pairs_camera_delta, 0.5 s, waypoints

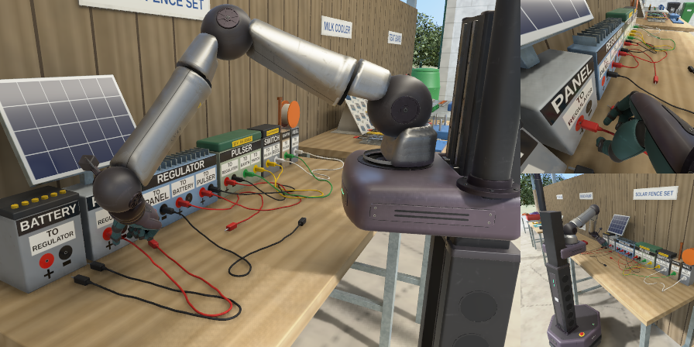R -294 136 874, -50 71 50, 50 -23 83, 12, tips 15 28 124, 15 66 125, 6 44 71, -10 40 63, -21 38 57. Base. Camera 425, 0 -96 -27

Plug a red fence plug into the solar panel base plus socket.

position x=-2 y=+0 z=+1 rotation rx=-0.1 ry=+0.1 rz=-0.1 grip=-7 thumb thumb_x=+0 thumb_y=+4 thumb_z=+0 index index_x=+0 index_y=-5 index_z=+0 middle middle_x=+0 middle_y=+0 middle_z=+3 ring ring_x=+0 ring_y=+0 ring_z=+3 little little_x=+0 little_y=+1 little_z=+2
